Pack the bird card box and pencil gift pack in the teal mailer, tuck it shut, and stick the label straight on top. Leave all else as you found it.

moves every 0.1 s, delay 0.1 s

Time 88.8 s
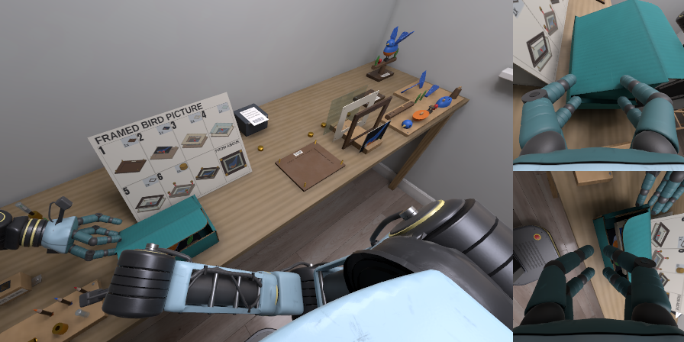C549 R443624287469591527465463586012t519486632i519514631m481514631r481486631e524617278 L405635315581555522547462421059t518537631i519462631m481465631r481538631e397581240 E466549

R508521501499487483500e494498500 Lt500500501m500490501
R507516501499490488500e497501488 Lm500489501
R504509501e498501486 Lm500488501
R502504500500498497500 Lt501501500
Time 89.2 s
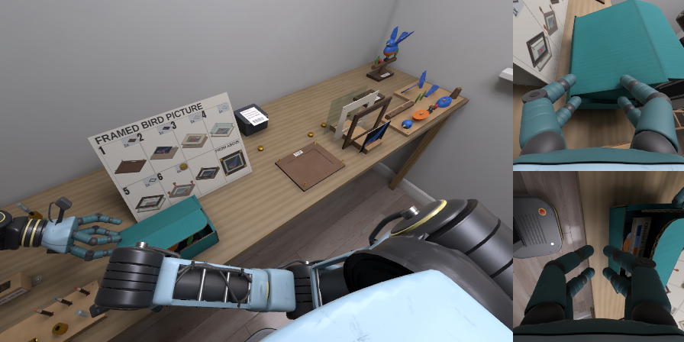C549 R446631287483596522446472580012t519486632i519514631m481514631r481486631e522616277 L405635315581555522547462420058t518537632i519462631m481465631r481538631e397581240 E466549

Lm500487501
Lt500502499
Lt500502499m500486500
hold
Lm500485500
R500500501
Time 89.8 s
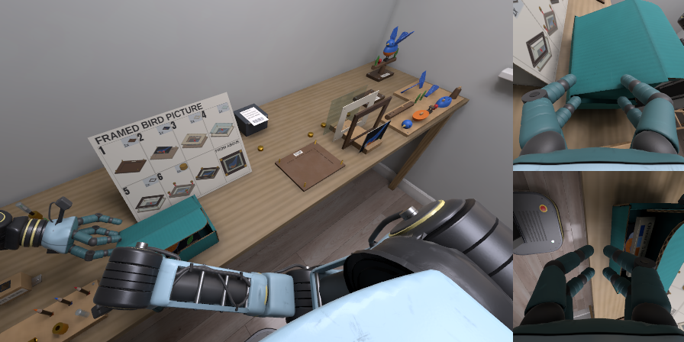C549 R446632287484596523446472579012t519486632i519514631m481514631r481486631e522616277 L405635315581555522547462420059t519538631i519462631m481465631r481538631e397581240 E466549

R500500502 Lm500484500
R500501502 Lm500483500
hold
Lm500482500
hold
Lm500481500
hold
Lm500480499
Lt499501501
